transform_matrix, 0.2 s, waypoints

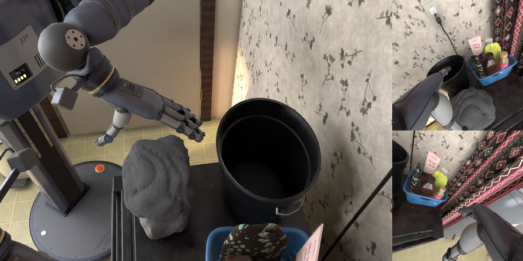R 602 -344 304, 0 0 -100, 100 0 0, 96, tips 15 -12 123, 21 106 124, 4 106 125, -13 107 122, -28 104 102. L 545 -78 301, 11 -18 -98, -84 -53 0, 96, tips 15 36 106, 27 -144 97, 4 -148 107, -17 -145 97, -39 -125 84. Camera 812 -349 815, -31 53 -79, 87 50 -1
right matrix: -0.001 1.000 -0.001 0.602 1.000 0.001 0.000 -0.344 0.000 -0.001 -1.000 0.304; gripper: 0.096; thumb: 0.015 -0.012 0.123; index: 0.021 0.106 0.124; middle: 0.004 0.106 0.125; ring: -0.013 0.107 0.122; little: -0.028 0.104 0.102
left matrix: 0.523 -0.845 0.110 0.545 -0.827 -0.535 -0.175 -0.078 0.207 0.001 -0.978 0.301; gripper: 0.096; thumb: 0.015 0.036 0.106; index: 0.027 -0.144 0.097; middle: 0.004 -0.148 0.107; ring: -0.017 -0.145 0.097; little: -0.039 -0.125 0.084

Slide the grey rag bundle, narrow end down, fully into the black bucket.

right matrix: -0.001 1.000 0.000 0.601 1.000 0.001 0.000 -0.344 0.000 0.000 -1.000 0.303
left matrix: 0.518 -0.849 0.103 0.546 -0.831 -0.528 -0.172 -0.079 0.201 0.003 -0.980 0.271; index: 0.027 -0.143 0.098; ring: -0.018 -0.146 0.096; little: -0.039 -0.126 0.082
